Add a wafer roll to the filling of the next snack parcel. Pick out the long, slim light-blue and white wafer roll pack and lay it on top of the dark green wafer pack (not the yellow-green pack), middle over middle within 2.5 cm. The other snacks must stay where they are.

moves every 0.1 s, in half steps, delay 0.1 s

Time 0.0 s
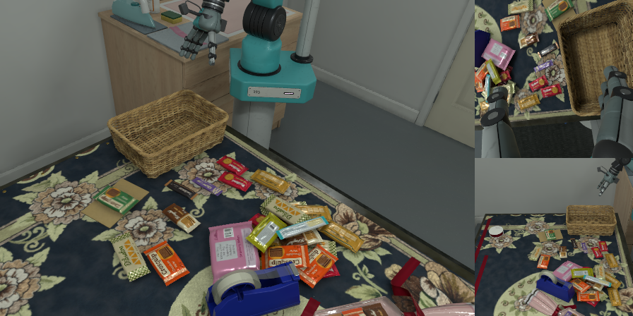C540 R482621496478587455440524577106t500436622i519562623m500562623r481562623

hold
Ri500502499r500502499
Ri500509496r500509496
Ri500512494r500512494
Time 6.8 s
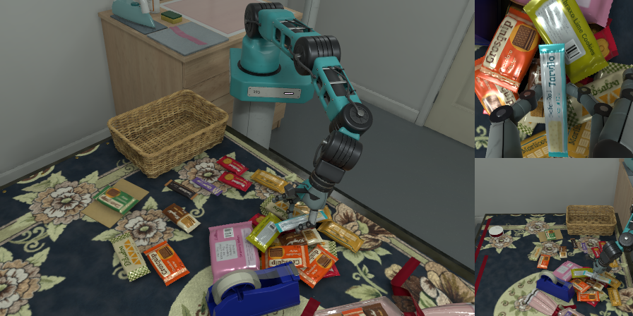C540 R549686410468594486455498589024t500481622i519578615m500519623r481578615

R436446510502494500500i500494503r500494503
R418452513500490500500i500494503r500494503
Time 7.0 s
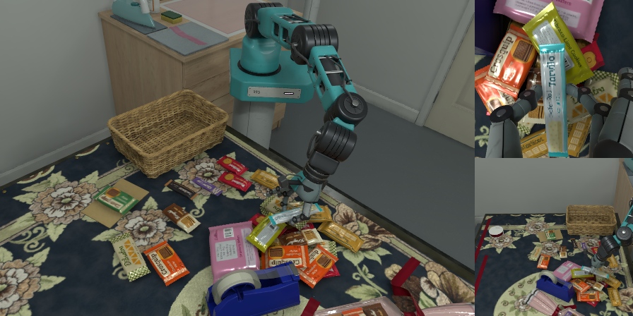C540 R543680411468594486454497589024t500481622i519574617m500519623r481574617

R407462516500488500500
R403470517500488500500i500496502r500496502
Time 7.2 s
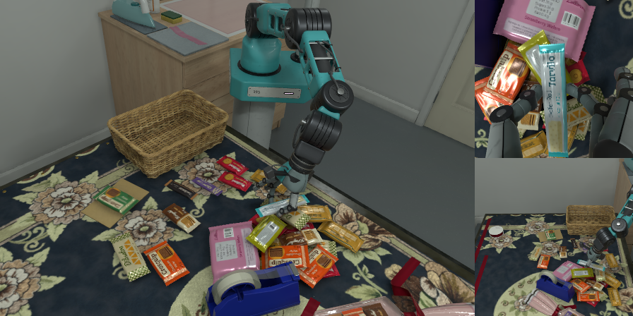C540 R533675413469594485451498587024t500481622i519571619m500519623r481571619

R403476517500486498500
R399482517500484498500
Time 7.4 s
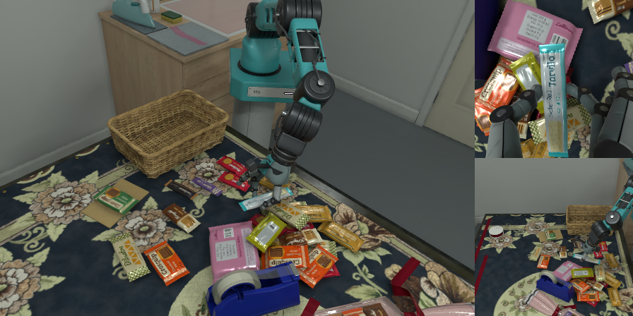C540 R523672415469594483447498584024t500481622i519569620m500519623r481569620

R399488517498484500500
R399490519498482500500
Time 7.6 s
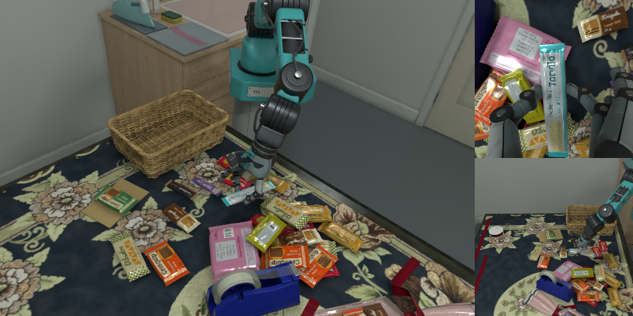C540 R512670417471594481441498581024t500481622i519568620m500519623r481568620

R397492518500482500500
R397496518500482500500
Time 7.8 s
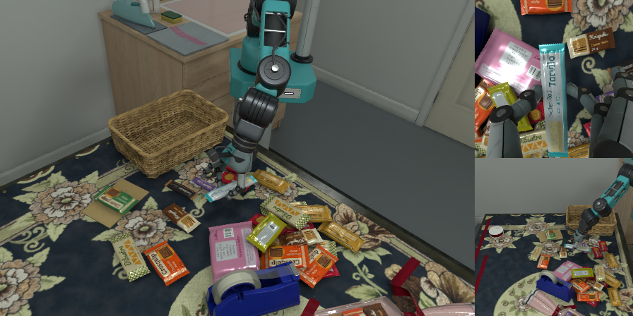C540 R501669419473594479436499577024t500481622i519568620m500519623r481568620

R399500517498482500500
R397502516498482500500
